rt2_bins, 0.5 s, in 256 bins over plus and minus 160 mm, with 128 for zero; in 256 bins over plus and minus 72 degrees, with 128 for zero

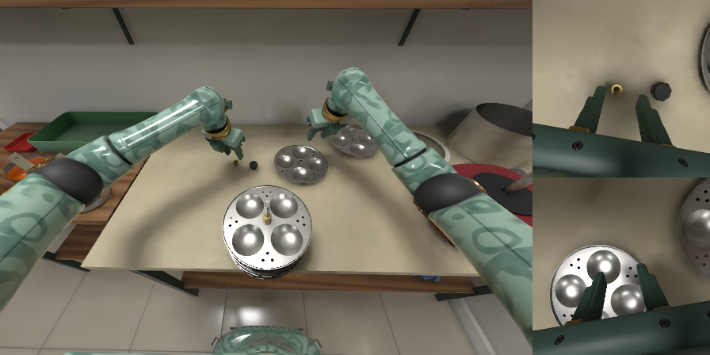R 696 -164 98, 39 10 -91, 25 -97 0, 39. L 642 116 63, 28 -14 -95, -43 -90 1, 40. Base. Camera 197 1 468, 64 1 -77, 1 -100 0

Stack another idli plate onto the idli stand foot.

0 177 54 115 130 125 112 164 131 127 126 128 129 128 163 128 128 128
